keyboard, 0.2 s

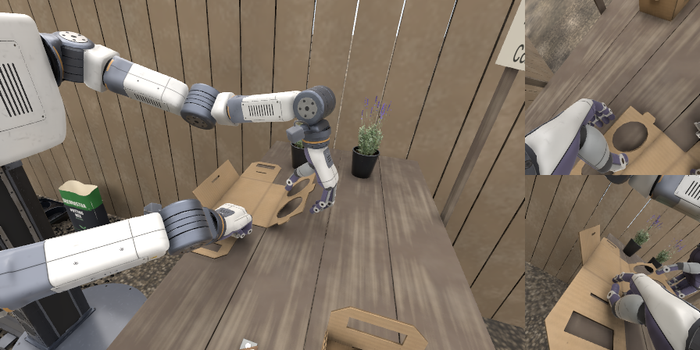R -64 432 467, 12 96 25, 41 -28 87, 0, tips 32 78 95, 29 114 119, 5 40 64, -10 38 59, -22 37 54. L 104 352 529, -40 88 24, -76 -47 45, 64, tips 15 -8 124, 21 -87 126, 4 -87 125, -13 -87 122, -28 -90 109. Base. Camera 1241, 1 48 87, 100 -2 0

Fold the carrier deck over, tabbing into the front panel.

R> index 0 -2 0 L> a25 r1 w7 x1
